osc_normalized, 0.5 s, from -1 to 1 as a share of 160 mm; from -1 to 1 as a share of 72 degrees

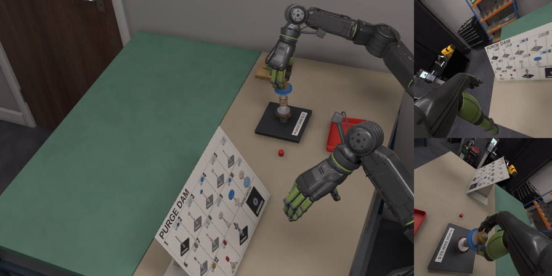R 393 -562 194, 0 0 -100, 76 65 0, 28, tips 14 25 124, 24 68 125, 6 69 126, -10 43 58, -22 42 53. L 523 74 365, 0 0 -100, -100 0 0, 96, tips 15 12 123, 21 -106 124, 4 -106 125, -13 -107 122, -28 -104 102. Base. Camera 838 887 1459, -8 -71 -70, -97 21 -10

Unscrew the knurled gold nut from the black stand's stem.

[0.001, 0.000, 0.002, -0.001, 0.011, -0.827, 0.39, 0.006, -0.002, 0.001, 0.000, 0.008, 0.006, 0.006, -0.001, 0.000, 0.001, -0.013, 0.034, 0.004, -0.010, 0.022, 0.006, 0.004, -0.003, 0.000, 0.000, 0.000, -1.00, 0.000, 0.000, 0.000, 0.000, 0.000, 0.000, 0.000, 0.000, 0.000, 0.000, 0.000, 0.000, 0.000, 0.000, 0.000, 0.000, 0.000, 0.000]
